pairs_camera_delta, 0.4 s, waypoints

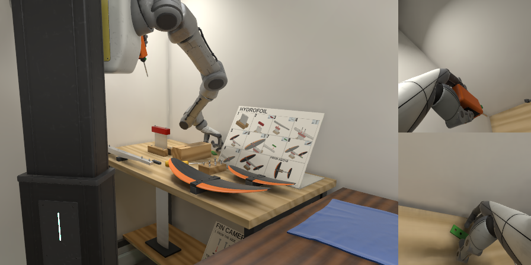R 74 100 1653, 1 99 17, 98 -5 21, 17, tips 16 28 122, 18 74 124, 7 47 80, -11 43 71. L -294 -435 1547, 15 84 52, -54 51 -67, 36, tips 14 -23 134, 25 -74 135, 8 -75 135, -11 -69 131. Base. Camera 391, 0 -99 -17

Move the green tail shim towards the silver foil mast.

R: position x=-1 y=+0 z=+1 rotation rx=+0.1 ry=+0.0 rz=+0.0 grip=-1 thumb thumb_x=+0 thumb_y=+0 thumb_z=+0 index index_x=+0 index_y=-1 index_z=+0 middle middle_x=+0 middle_y=+0 middle_z=+0 ring ring_x=+0 ring_y=+0 ring_z=+0 | L: position x=+0 y=-1 z=+0 grip=-15 thumb thumb_x=-1 thumb_y=-37 thumb_z=-13 index index_x=-2 index_y=+19 index_z=-6 middle middle_x=-1 middle_y=+15 middle_z=-7 ring ring_x=+0 ring_y=+2 ring_z=-1 | base forward=+0 left=+0 turn_left=+0.0
